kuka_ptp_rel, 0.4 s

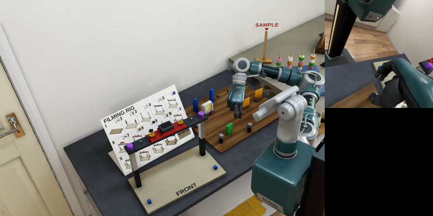R joints 95 73 -80 103 134 -96 -76, 397 -249 959, -2 5 -100, -40 92 5, 38, tips 15 20 124, 24 73 125, 7 73 125, -10 41 66, -22 39 59. Torso joints 558. Base. Camera -286 852 2085, 57 -52 -64, -73 -67 -11

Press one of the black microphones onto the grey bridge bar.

PTP_REL {A1 -7.89, A2 5.11, A3 -2.14, A4 -4.71, A5 -4.40, A6 -1.39, A7 -16.60}
GRIP(38.1)
